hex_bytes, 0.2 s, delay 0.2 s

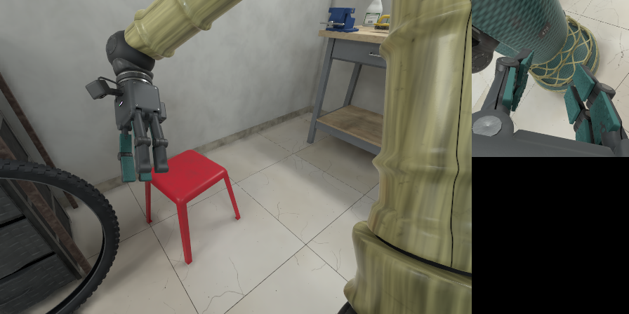R -159 237 306, 20 65 -73, -69 63 37, 52. Base. Head -35 35. Camera 1040, 0 57 82, 100 0 0

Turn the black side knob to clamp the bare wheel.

80080080080080080089F86F802891800800
